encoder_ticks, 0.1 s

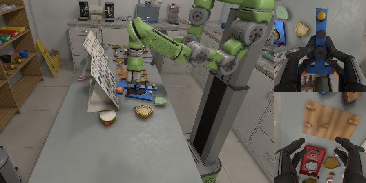R joints 48 6 50 58 115 154 61, 399 -544 136, -1 1 -100, 99 11 -1, 82, tips 19 -49 147, 18 49 147, -18 49 147, -18 -49 147. L joints -2 26 69 23 108 162 -1, 609 183 282, 0 0 -100, 35 94 0, 25, tips 18 21 146, 18 -21 145, -18 -21 145, -18 20 145. Torso joints 789. Base. Camera 811 875 710, -26 -80 -54, -96 27 5
2590,2121,2618,2707,3357,3799,2739,82,19,-49,147,18,49,147,-18,49,147,-18,-49,147,2031,2345,2830,2311,3272,3891,2035,25,18,21,146,18,-21,145,-18,-21,145,-18,20,145,789,0,0,2048

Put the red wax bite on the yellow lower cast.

2649,2251,2486,2685,3415,3729,2830,82,19,-49,147,18,49,147,-18,49,147,-18,-49,147,2030,2346,2832,2307,3270,3893,2034,11,18,-3,135,18,15,125,-18,13,129,-17,-14,126,789,0,0,2048
